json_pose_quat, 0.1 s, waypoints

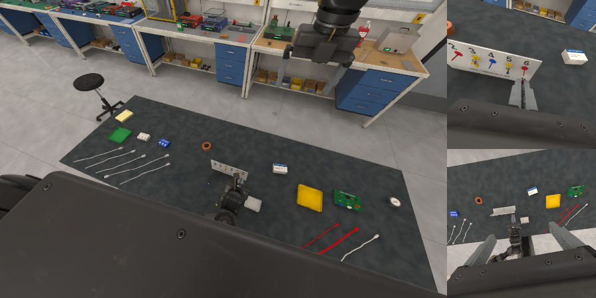R 521 -80 573, 0 0 -100, 0 -100 0, 110. L 427 16 68, 76 -7 -64, -9 -100 0, 4. Camera 118 19 806, 53 16 -83, 28 -96 0
{"right": {"position": [0.521, -0.080, 0.573], "rotation": [0.000, 1.000, 0.000, 0.000], "gripper": 0.110}, "left": {"position": [0.427, 0.016, 0.068], "rotation": [0.017, 0.905, -0.041, 0.423], "gripper": 0.004}}

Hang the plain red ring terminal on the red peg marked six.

{"right": {"position": [0.520, -0.080, 0.573]}, "left": {"position": [0.427, 0.016, 0.067], "rotation": [0.019, 0.905, -0.045, 0.423], "gripper": 0.000}}
